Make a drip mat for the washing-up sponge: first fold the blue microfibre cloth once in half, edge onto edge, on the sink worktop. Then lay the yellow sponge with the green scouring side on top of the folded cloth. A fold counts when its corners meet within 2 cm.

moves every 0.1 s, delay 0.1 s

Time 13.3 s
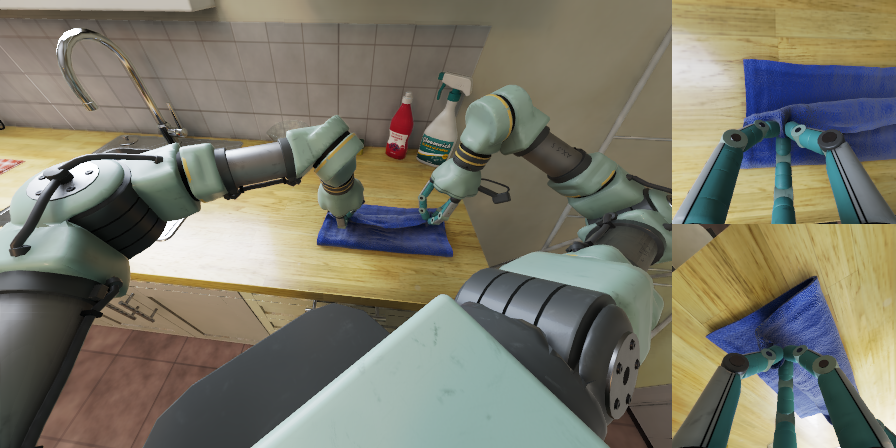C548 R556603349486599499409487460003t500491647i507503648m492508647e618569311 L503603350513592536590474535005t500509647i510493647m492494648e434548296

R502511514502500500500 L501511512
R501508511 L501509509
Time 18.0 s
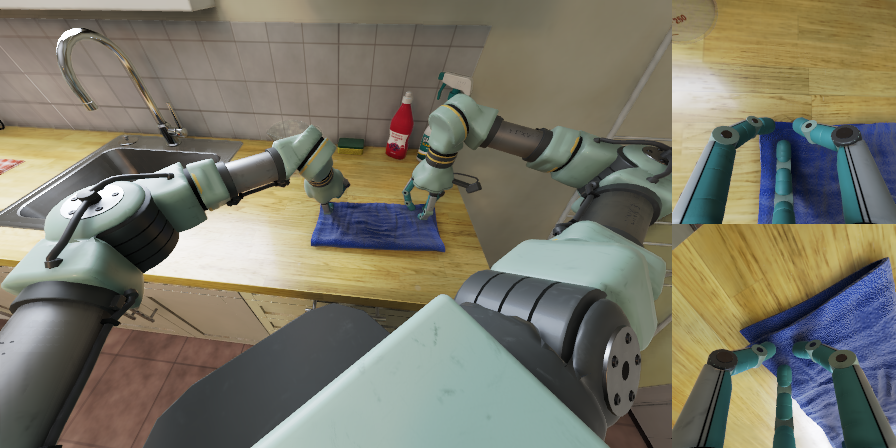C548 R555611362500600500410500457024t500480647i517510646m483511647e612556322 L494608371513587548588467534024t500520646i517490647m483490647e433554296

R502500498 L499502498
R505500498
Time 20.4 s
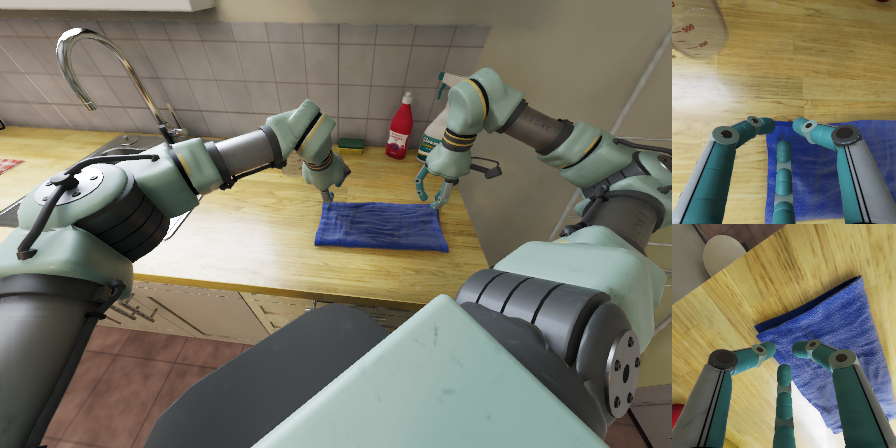C548 R560600362500600500410500457024t500480647i517510646m483510647e614558320 L494597371513587548588467534024t500520646i517490647m483490647e433548295

hold
hold
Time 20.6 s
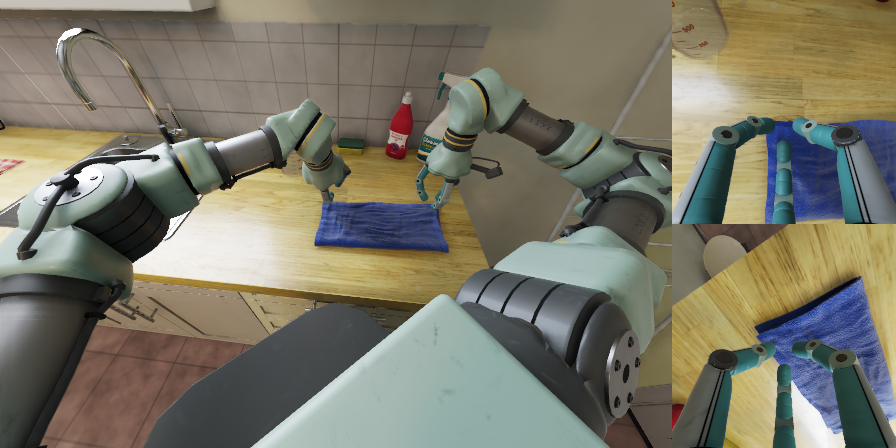C548 R560600362500600500410500457024t500480647i517510646m483510647e614558319 L494597371513587548588467534024t500520646i517490647m483490647e433548295

Rt500503501i502502500m497501500
Ri505504502m495502501
Rt500503501i506504502m494503502
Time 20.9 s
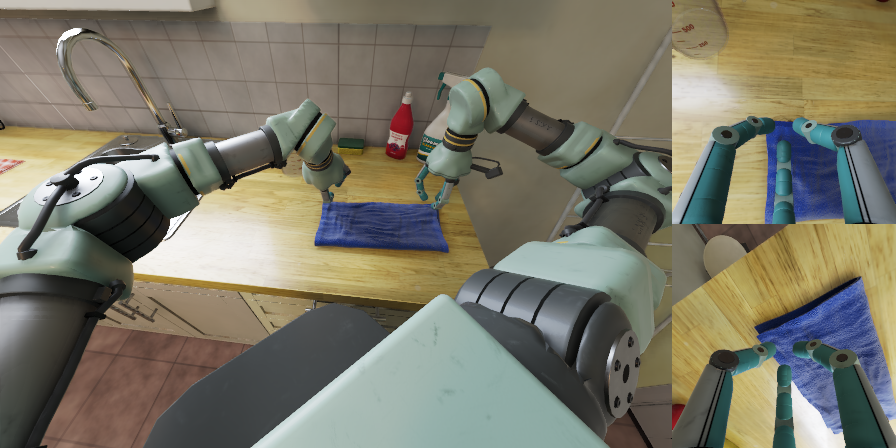C548 R560600362500600500410500457025t500482648i519511647m481511647e614558319 L494597371513587548588467534024t500520646i517490647m483490647e433548295

Rt500503501i506503502m494503502
Rt500504500i506503502m494503502
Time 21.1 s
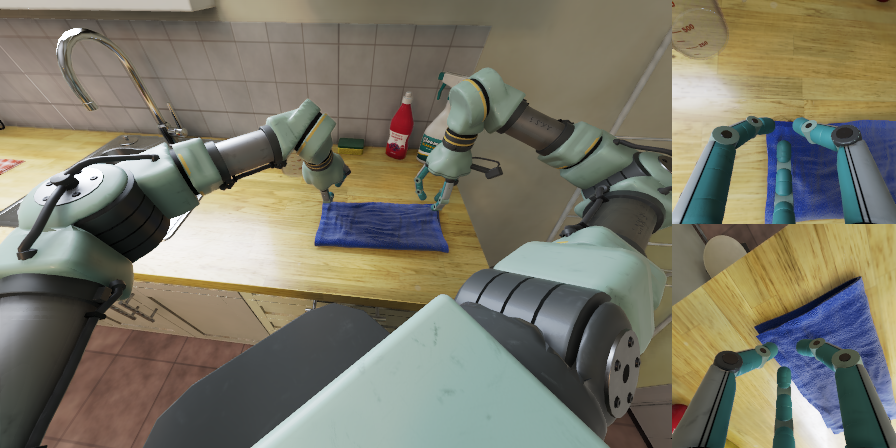C548 R560600362500600500410500457030t500484648i523513648m477513648e614558319 L494597371513587548588467534024t500520646i517490647m483490647e433548295

Rt500505499i506503501m494504501
Rt500506498i506504501m494504501
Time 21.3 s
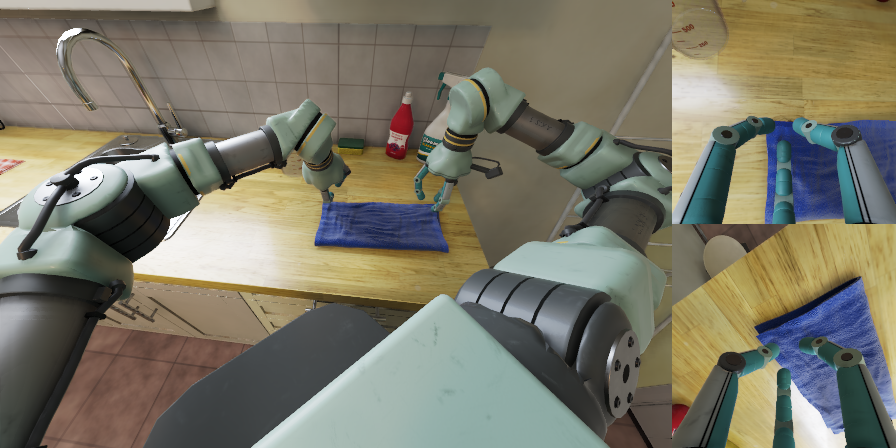C548 R560600362500600500410500457033t500487648i527515649m474515649e614558319 L494597371513587548588467534024t500520646i517490647m483490647e433548295

Rt500505498i506504501m494504501
Rt500503499i506504501m494503501
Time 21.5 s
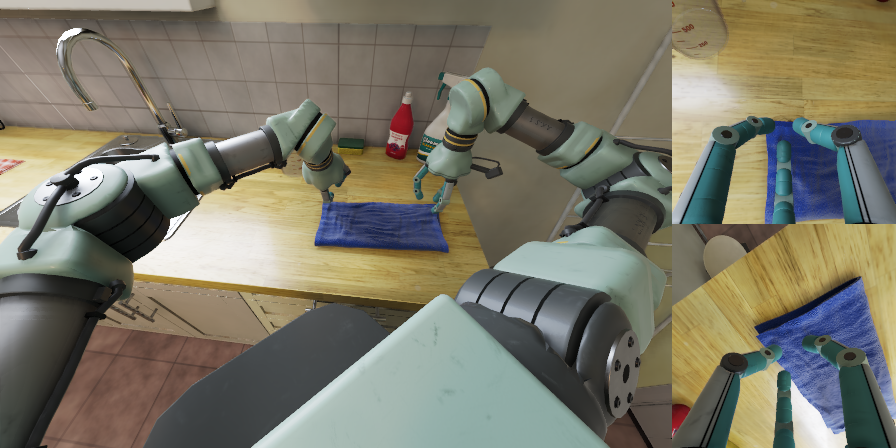C548 R560600362500600500410500457036t500490647i529517649m471517650e614558319 L494597371513587548588467534024t500520646i517490647m483490647e433548295

Ri506503501m494503501
Ri506503501m494503501
